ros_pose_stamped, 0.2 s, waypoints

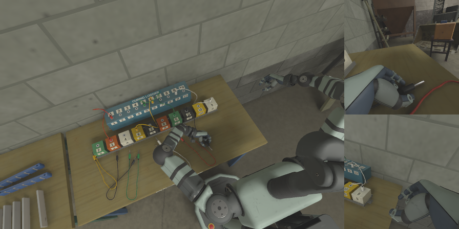R 505 -306 1074, 7 57 -82, 99 -14 -1, 15, tips 13 20 104, 12 59 106, 6 36 62, -8 34 55. L 398 54 811, -65 -15 -75, -22 98 0, 16, tips 14 -20 104, 13 -59 105, 6 -37 62, -8 -34 55. Base. Camera 116 325 1915, 45 -12 -89, -37 -93 -6
right_pose: {position: {x: 0.5053, y: -0.3060, z: 1.0743}, orientation: {x: -0.719, y: -0.626, z: -0.226, w: 0.202}}
right_gripper: {position: 0.0153}
right_thumb: {thumb_x: 0.0125, thumb_y: 0.0198, thumb_z: 0.1044}
right_index: {index_x: 0.0125, index_y: 0.0593, index_z: 0.1055}
right_middle: {middle_x: 0.0056, middle_y: 0.0361, middle_z: 0.0618}
right_ring: {ring_x: -0.0084, ring_y: 0.0339, ring_z: 0.0553}
left_pose: {position: {x: 0.3984, y: 0.0536, z: 0.8110}, orientation: {x: 0.101, y: -0.929, z: 0.040, w: 0.354}}
left_gripper: {position: 0.0158}
left_thumb: {thumb_x: 0.0138, thumb_y: -0.0195, thumb_z: 0.1043}
left_index: {index_x: 0.0130, index_y: -0.0590, index_z: 0.1050}
left_middle: {middle_x: 0.0056, middle_y: -0.0368, middle_z: 0.0624}
left_ring: {ring_x: -0.0084, ring_y: -0.0339, ring_z: 0.0552}
base: {forward: 0.0000, left: 0.0000, turn_left: 0.000}

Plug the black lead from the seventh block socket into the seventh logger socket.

right_pose: {position: {x: 0.5056, y: -0.3060, z: 1.0741}, orientation: {x: -0.719, y: -0.626, z: -0.226, w: 0.202}}
right_gripper: {position: 0.0151}
right_thumb: {thumb_x: 0.0125, thumb_y: 0.0192, thumb_z: 0.1048}
right_index: {index_x: 0.0124, index_y: 0.0590, index_z: 0.1055}
right_middle: {middle_x: 0.0056, middle_y: 0.0362, middle_z: 0.0620}
right_ring: {ring_x: -0.0084, ring_y: 0.0342, ring_z: 0.0551}
left_pose: {position: {x: 0.3973, y: 0.0541, z: 0.8083}, orientation: {x: 0.102, y: -0.929, z: 0.039, w: 0.355}}
left_gripper: {position: 0.0097}
left_thumb: {thumb_x: 0.0133, thumb_y: -0.0265, thumb_z: 0.1033}
left_index: {index_x: 0.0135, index_y: -0.0531, index_z: 0.1040}
left_middle: {middle_x: 0.0056, middle_y: -0.0363, middle_z: 0.0623}
left_ring: {ring_x: -0.0085, ring_y: -0.0342, ring_z: 0.0549}
